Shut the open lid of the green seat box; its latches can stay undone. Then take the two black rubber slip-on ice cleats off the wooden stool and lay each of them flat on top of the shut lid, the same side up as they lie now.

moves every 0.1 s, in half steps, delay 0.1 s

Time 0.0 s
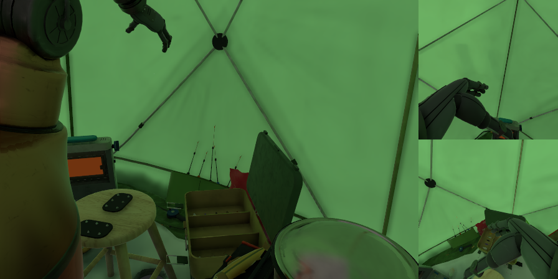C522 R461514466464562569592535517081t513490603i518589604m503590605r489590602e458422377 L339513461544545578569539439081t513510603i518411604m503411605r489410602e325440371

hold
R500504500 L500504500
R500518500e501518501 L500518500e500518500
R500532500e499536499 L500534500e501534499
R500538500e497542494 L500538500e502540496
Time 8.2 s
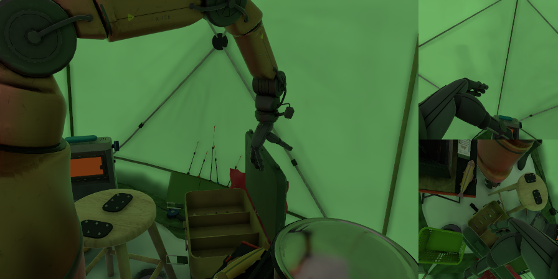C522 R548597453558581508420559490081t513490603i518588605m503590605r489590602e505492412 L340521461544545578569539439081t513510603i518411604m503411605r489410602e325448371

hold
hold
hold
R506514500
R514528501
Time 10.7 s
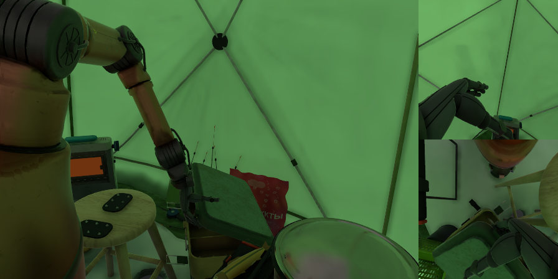C522 R498639446583555511446584493081t512490603i518588605m503590605r489590602e444522452 L340521461544545578569539439081t513510603i518411604m503411605r489410602e325448371

R469550496
R473542497i500503499
R479534498
R482528498
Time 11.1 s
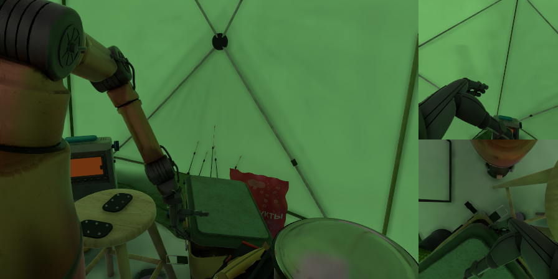C522 R491651445583555511446584493081t512490603i518589604m503590605r489590602e437533449 L340521461544545578569539439081t513510603i518411604m503411605r489410602e325448371

R487522498
R492516500i500498501
R494512500
R496510498i500497501m500499500
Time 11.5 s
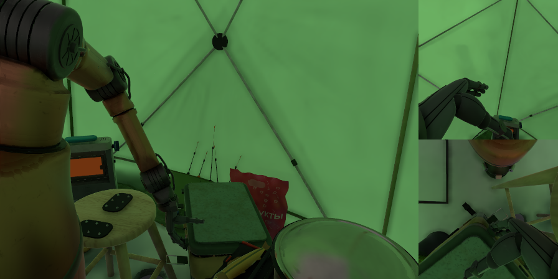C522 R488656445583555510446584493081t512490603i518592603m503590605r489590602e435538448 L340521461544545578569539439081t513510603i518411604m503411605r489410602e325448371

R497508500
R499506499i500497501
R499504499m500498500
R500504500
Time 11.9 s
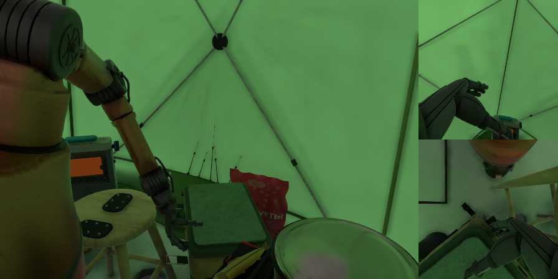C522 R487658445583555511446584493081t512490603i518590604m503590605r489590602e435540447 L340521461544545578569539439081t513510603i518411604m503411605r489410602e325448371

R500506500
R500506500
R500506500
R500508500i500501500m500501500
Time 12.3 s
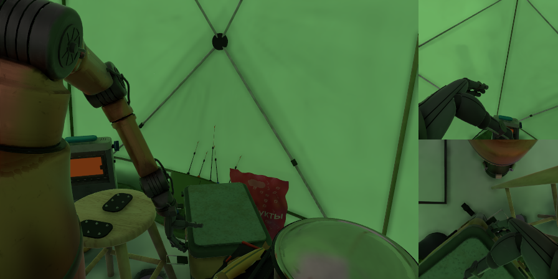C522 R487660445583555511446584493081t512490603i518588604m503589605r489590602e435542446 L340521461544545578569539439081t513510603i518411604m503411605r489410602e325448371

R499508499
R496510498500500503500
R493508498498500510500
R492504497498500518500
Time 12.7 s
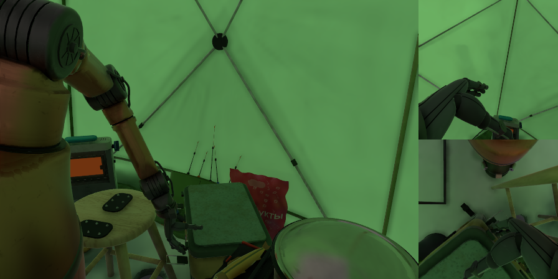C522 R487662445583555510445583493081t512490603i518589604m503590605r489590602e436543445 L340521461544545578569539439081t513510603i518411604m503411605r489410602e325448371

R494500497496500525500
R501496499496500531500
R510486499496500534500
R514474498496500537500
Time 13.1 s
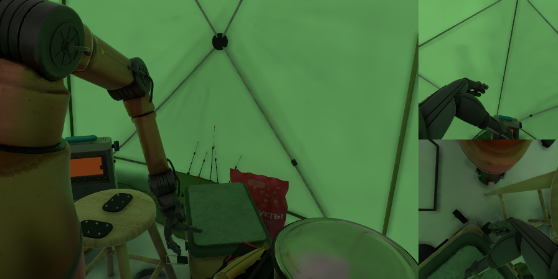C522 R485662444571570509431572491081t512490603i518589604m503590605r489590602e455537446 L339521461544545578569539439081t513510603i518411604m503411605r489410602e325448371

R518458502497500532500
R521442505498500524500
R515442502498500515500
R511452501498500510500
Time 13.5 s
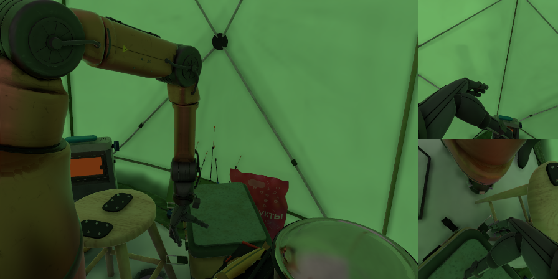C522 R488654445553584507416554489081t512490603i518589604m503590605r489590602e485526435 L340521461544545578569539439081t513510603i518411604m503411605r489410602e325448371

R504472499
R501488499
hold
hold
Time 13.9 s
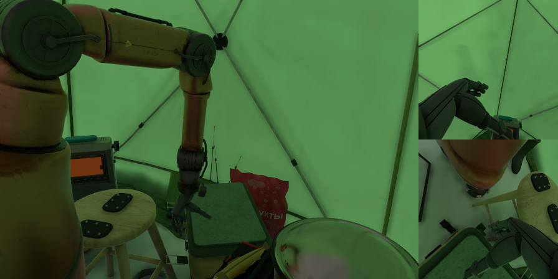C522 R489647445550587506414550489081t512490603i518589604m503590605r489590602e491520431 L340521461544545578569539439081t513510603i518411604m503411605r489410602e325448371

hold
Ri499500500m500494500r500499500
Ri498500500m500472496r500483501
Ri496500500m501453478r501456489
Ri496500500m502458464r502448464
Rm502477467r502466456
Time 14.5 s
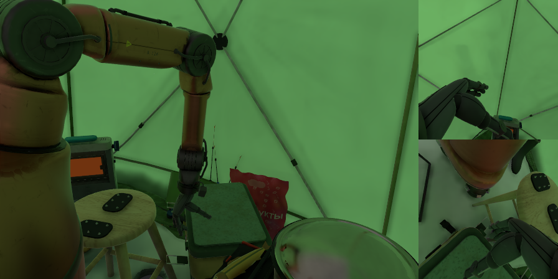C522 R489647445550587506414550489072t512490603i515589604m503560599r490568602e491520431 L340521461544545578569539439081t513510603i518411604m503411605r489410602e325448371

Rm501493481r501489467
Rm500498493
Rm500500495r500500495
R500496500
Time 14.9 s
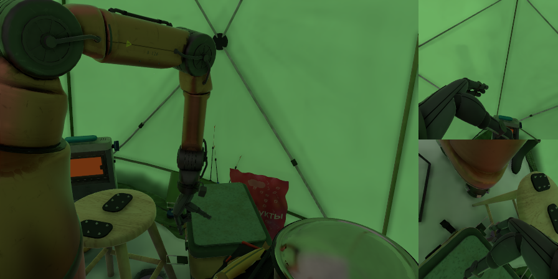C522 R489647445550587506414550489060t512490603i513588604m505537566r491534557e491520431 L340521461544545578569539439081t513510603i518411604m503411605r489410602e325448371

R496482498m500500498
R487466498501502499500
R467454500504516496500
R449452501507530493500
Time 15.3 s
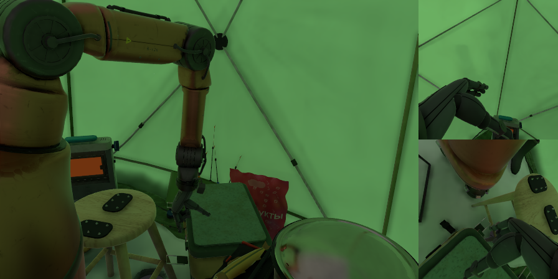C522 R488644445550586506414550490060t512490603i513588604m505537563r491534556e489516433 L340521461544545578569539439081t513510603i518411604m503411605r489410602e325448371

R443460497510542488500
R442470499512550486500
R441476500516552488500
R438482497517552489500
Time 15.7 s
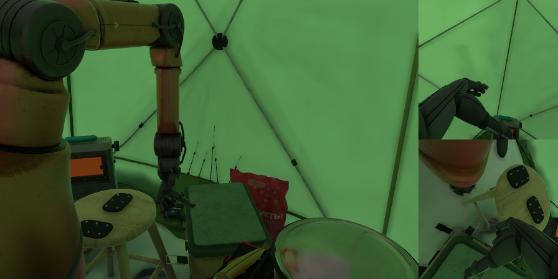C522 R476635444557582496420557518060t512490603i513588604m505537562r491534556e470506446 L339521461544545578569539439081t513510603i518411604m503411605r489410602e325448371

R432486497519550491500
R428488495520550492500
R428492495522550494500
R427494494521550497500
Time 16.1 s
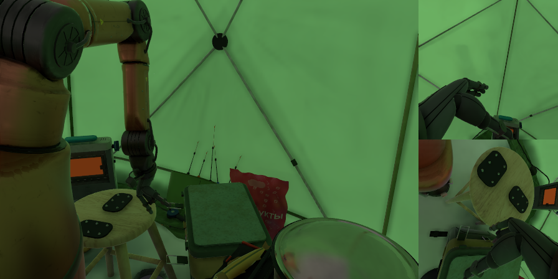C522 R462631443559579485439557555060t512490603i513588604m505537562r491534556e450504452 L340521461544545578569539439081t513510603i518411604m503411605r489410602e325448371

R427496494524548497500
R427500494526546498500
R427502494527548500500e457524501
R429504494528546501500
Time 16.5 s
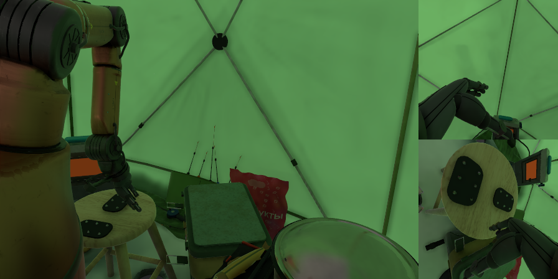C522 R446631441554581478466545583060t512490603i513588604m505537562r491534556e436507453 L340521461544545578569539439081t513510603i518411604m503411605r489410602e325448371

R434508493530544503500
R437510493532544503500
R439512493534544504500
R445514493532540506500
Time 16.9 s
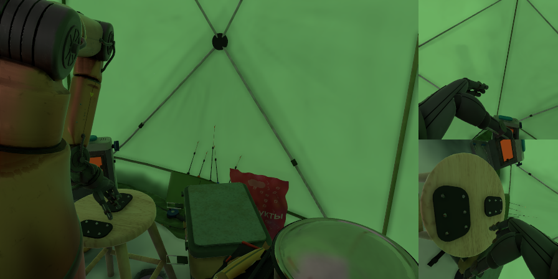C522 R431632440545587480498524597060t512490603i513588604m505537562r491534556e428516453 L340521461544545578569539439081t513510603i518411604m503411605r489410602e325448371

R448522493531534507500
R454528494527528505500
R466528496515516502500
R482526498e493532490
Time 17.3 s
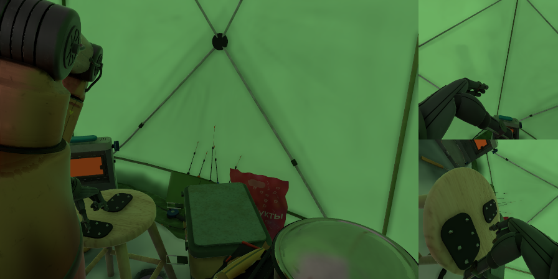C522 R419637439537592489524502597060t512490603i513588604m505537562r491534556e420527449 L340521461544545578569539439081t513510603i518411604m503411605r489410602e325448371

R494516500501500501500
hold
R500500500
hold
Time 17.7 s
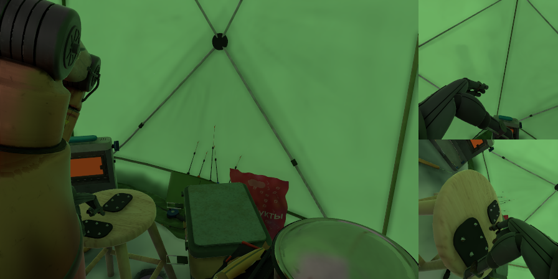C522 R417641438536593490526500597060t512490603i513588604m505537562r491534556e419532448 L340521461544545578569539439081t513510603i518411604m503411605r489410602e325448371

hold
R501504499
R503508500
R504508499
R503508497
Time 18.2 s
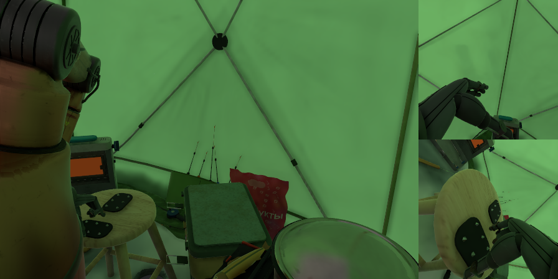C522 R417642439536593490526500597060t512490603i513588604m505537562r491534556e419532448 L340521461544545578569539439081t513510603i518411604m503411605r489410602e325448371

R501510499
R500510500
R500508500
R500508500
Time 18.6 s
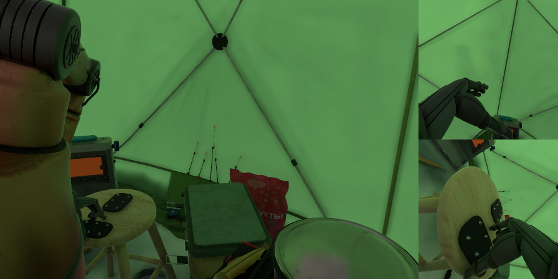C522 R417644438536593490526500597060t512490603i513588604m505537562r491534556e419534447 L340521461544545578569539439081t513510603i518411604m503411605r489410602e325448371

R500510500t501500500
R501498499
R501496499
Rt502500500
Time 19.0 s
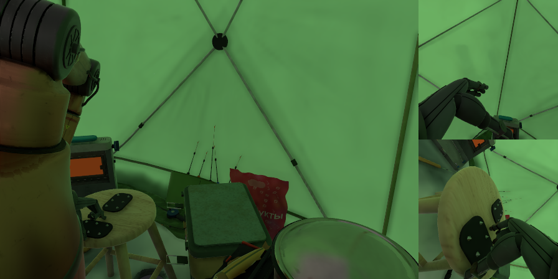C522 R417644438536593490526500597060t512489603i512588604m505537562r491534556e419535447 L339521461544545578569539439081t513510603i518411604m503411605r489410602e325448371

hold
Rt502501500
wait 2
R500498500
R500496500
hold
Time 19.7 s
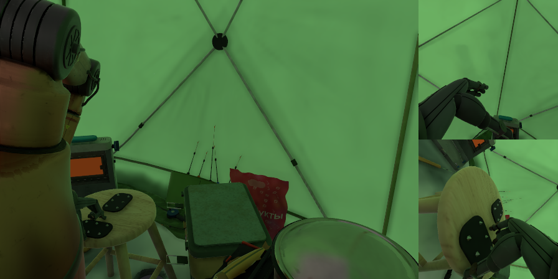C522 R417644438536593490526500597060t513490603i513588604m505537562r491534556e419534447 L340521461544545578569539439081t513510603i518411604m503411605r489410602e325448371

Rt500500501
Rt499500500
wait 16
Rt500501501i500498501
Rt500510501i500495501
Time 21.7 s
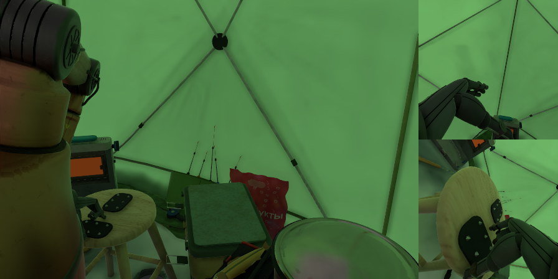C522 R417644438536593490526500597060t513490603i513588604m505537562r491534556e419534447 L340521461544545578569539439081t513510603i518411604m503411605r489410602e325448371

Ri500495501
Ri500494500
Rt500500501i500495500
Ri500495500
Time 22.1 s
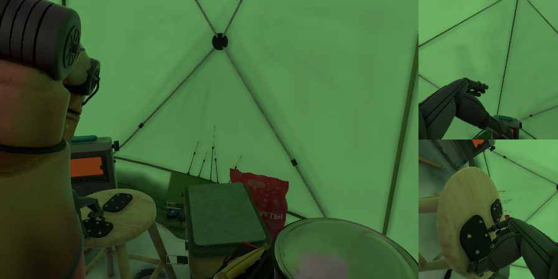C522 R417644438536593490526500597048t512498604i513580605m505537562r491534556e419534447 L340521461544545578569539439081t513510603i518411604m503411605r489410602e325448371

Ri500494500
hold
Ri500498500
Rt500509502i500493501m500500499r500500499
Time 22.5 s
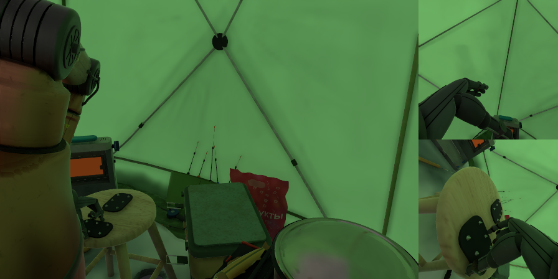C522 R417644438536593490526500597049t512495605i513576605m505537562r491534556e419534447 L340521461544545578569539439081t513510603i518411604m503411605r489410602e325448371

Rt501517502i501485501m500500497r500500497
Rt501521502i501481500
Rt501519501i501481499m500500497r500500498
R507494502m500500497r500500498
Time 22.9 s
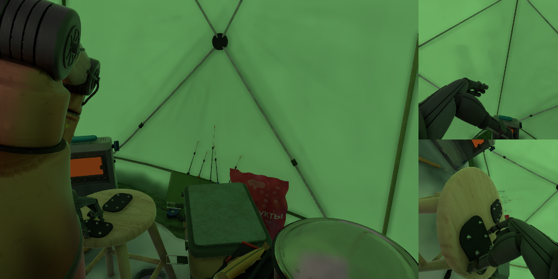C522 R417644438536593490526500597044t512499606i512575606m505537560r491534553e419534447 L340521461544545578569539439081t513510603i518411604m503411605r489410602e325448371

R515484502r500500498
R536476507500496500500m500500497r500500498
R560472513500488500500
R581476518500484500500m500500498r500500498
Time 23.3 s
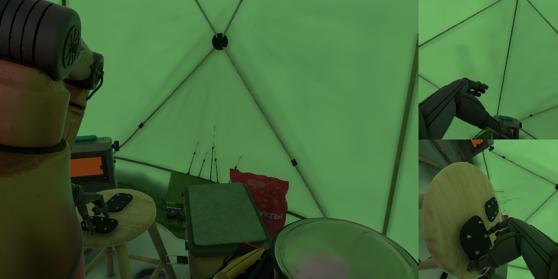C522 R423640439537593491523500597043t512500605i512574606m505537556r491534551e421531449 L339521461544545578569539439081t513510603i518411604m503411605r489410602e325448371

R595482521499482501500m500500498e560474513
R601488522497482500500e565480509
R604492522499484499500m500501498r500501498e565482506
R601496522500484500500
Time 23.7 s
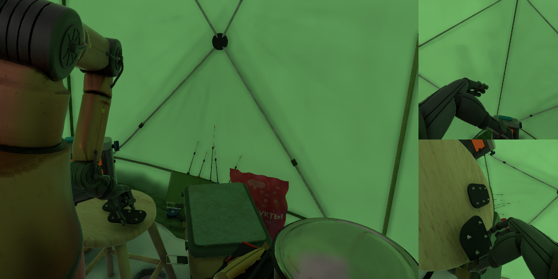C522 R444637444537593495510501599043t512500605i512574606m505537554r491534549e433524452 L340521461544545578569539439081t513510603i518411604m503411605r489410602e325448371

R602498520500484500500
R604502522501484499500
R602506523501486499500t500516501i502482499r500501499
R604510522500486500500
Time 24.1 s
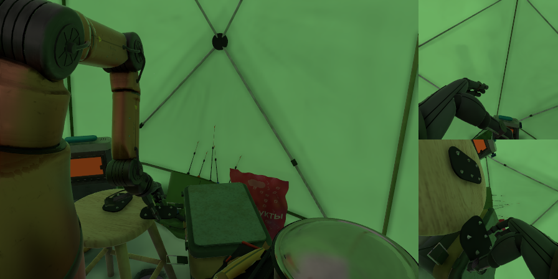C522 R466637449538593500498501600044t512500605i512574606m505538553r491535547e447522452 L340521461544545578569539439081t513510603i518411604m503411605r489410602e325448371

R601514522500484500500
R600518520501488499500
R597524520503492500500
R595532521
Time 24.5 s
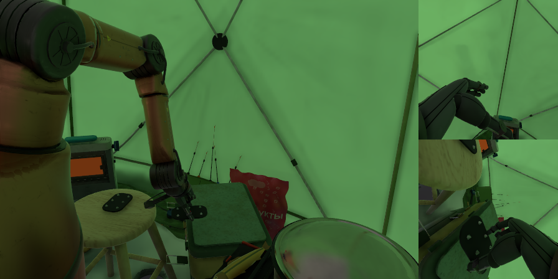C522 R489641454538592504489500599044t512500605i513574606m505538553r491536546e460525448 L340521461544545578569539439081t513510603i518411604m503411605r489410602e325448371

R591542520500498500500
R571546516
R549550509
R527542505
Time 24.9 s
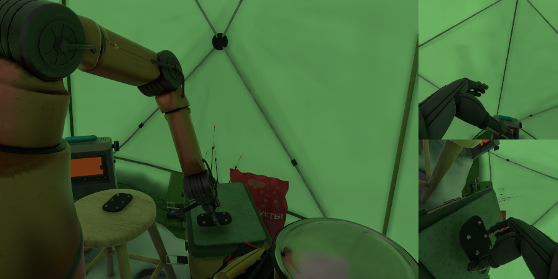C522 R506651458537593505487500599044t512500605i513574606m505538553r491536546e471534441 L340521461544545578569539439081t513510603i518411604m503411605r489410602e325448371

R511530503
R503516500
hold
hold
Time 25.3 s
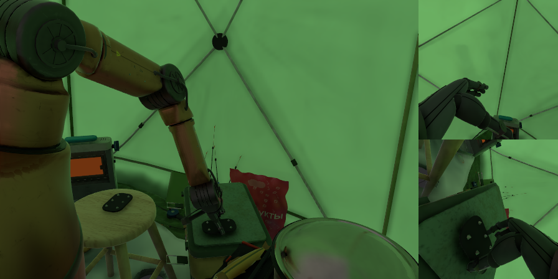C522 R509657459537593505487500599044t512500605i513574606m505538553r491536546e473541437 L340521461544545578569539439081t513510603i518411604m503411605r489410602e325448371

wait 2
R499500501
R500504500
R500508500
R500510500
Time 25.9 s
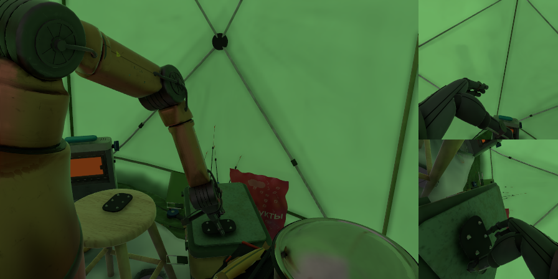C522 R509657459537593505487500599044t512500605i513574606m505538553r491536546e473542437 L340521461544545578569539439081t513510603i518411604m503411605r489410602e325448371

R500510500
R500508500
R500508500
R500498500
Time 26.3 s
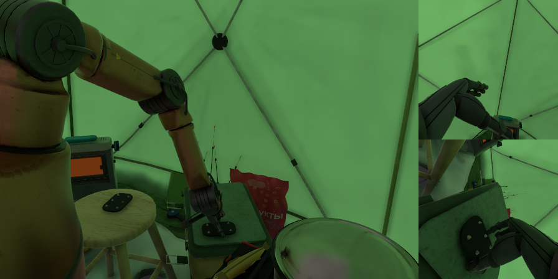C522 R509659459537593505487500599044t512499605i513574606m505538553r491536546e473544435 L340521461544545578569539439081t513510603i518411604m503411605r489410602e325448371

hold
hold
hold
hold
hold
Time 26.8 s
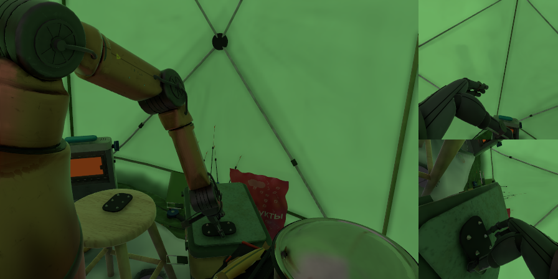C522 R509659459537593505487500599044t512499605i513574606m505538553r491536546e473544436 L340521461544545578569539439081t513510603i518411604m503411605r489410602e325448371

Rt502516501i501484499
Rt501508501i500492500
Rt500499500i500501500
Rt499498500i500502500
Rt499496499i500504500
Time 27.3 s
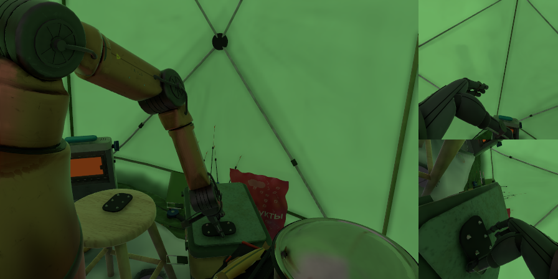C522 R509659459537593505487500599047t512497605i513576606m505538553r491536546e473544436 L340521461544545578569539439081t513510603i518411604m503411605r489410602e325448371

Rt500495499i500511499m500499503r500499503
Rt500494498i500514497m500500505r500499504
Rt501496499i500508498m500500505r500499504
Rm500500505r500499505
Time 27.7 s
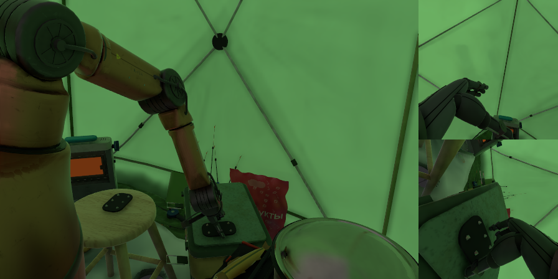C522 R509659459537593505487500599059t512491604i513588604m505537557r491535550e473544436 L340521461544545578569539439081t513510603i518411604m503411605r489410602e325448371

Rt501499500m500499504r500499504
Rt500499500m500499503r500499504
Rm500500502
hold
hold
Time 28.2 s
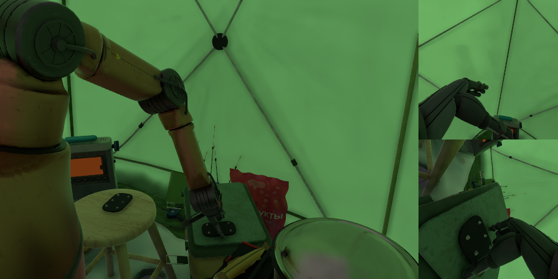C522 R509659459537593505487500599059t513490603i513587605m505537562r492533555e473544436 L340521461544545578569539439081t513510603i518411604m503411605r489410602e325448371

hold
R497488500
R493470501
R477454505501510504500
R457444507502524511500
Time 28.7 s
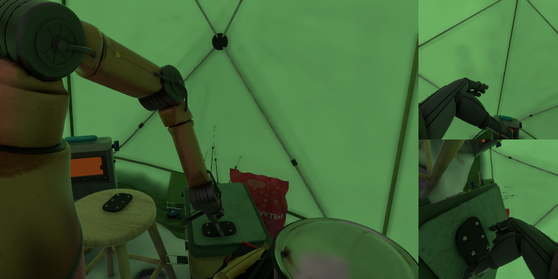C522 R508656459537593505487500599060t513489603i513587605m505537562r492533555e473541437 L340521461544545578569539439081t513510603i518411604m503411605r489410602e325448371

R442446510503540519500
R433454513505552523500
R427462512506560524500
R420466513509562524500
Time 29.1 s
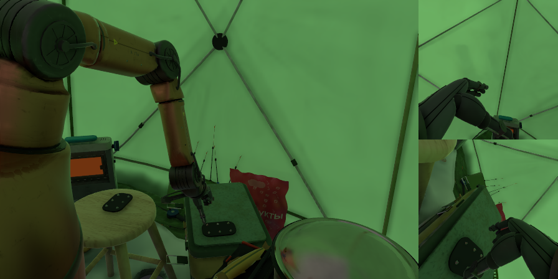C522 R496645461526597499516497599060t513489603i513587605m505537562r492533555e469526445 L340521461544545578569539439081t513510603i518411604m503411605r489410602e325448371

R414470513510562523500
R410474514513562520500
R405478514516562518500
R402480514518562516500
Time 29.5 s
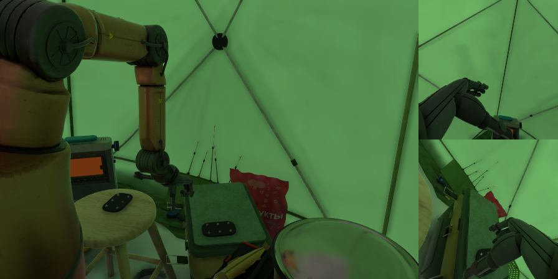C522 R477638464508600498560497580060t513489603i513587605m505537562r492533555e461517449 L340521461544545578569539439081t513510603i518411604m503411605r489410602e325448371

R403484513519562515500
R406488513521562514500
R407494511522564512500
R409498510522564509500
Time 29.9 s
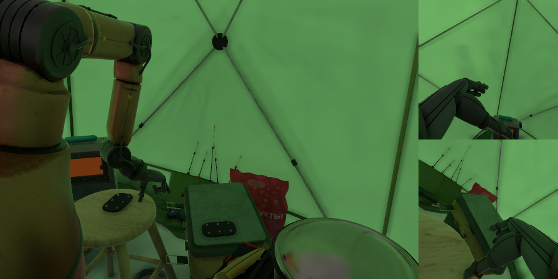C522 R455635467498599512590496543060t513489603i513587605m505537562r492533555e451516452 L340521461544545578569539439081t513510603i518411604m503411605r489410602e325448371

R415502510525562507500
R420506508528560504500
R426512508525554501500
R432518508521546502500
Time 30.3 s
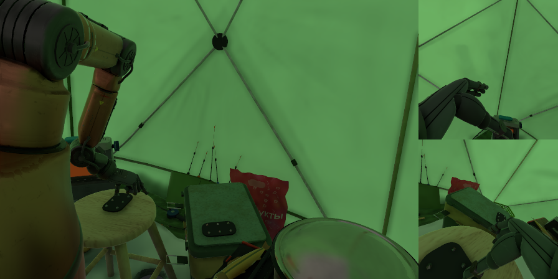C522 R436635470503595531600498496060t513489603i513587605m505537562r492533555e440524452 L340521461544545578569539439081t513510603i518411604m503411605r489410602e325448371

R450524505514530501500
R473524503
R487518504503502500500
hold
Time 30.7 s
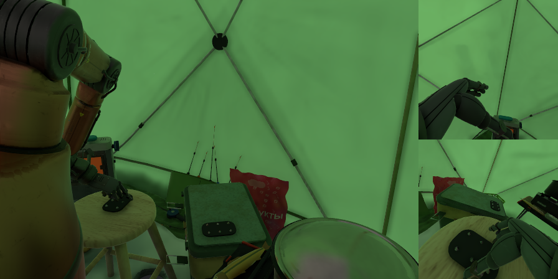C522 R425640471512591539596500472060t513489603i513587605m505537562r492533555e431533449 L340521461544545578569539439081t513510603i518411604m503411605r489410602e325448371

hold
hold
hold
hold
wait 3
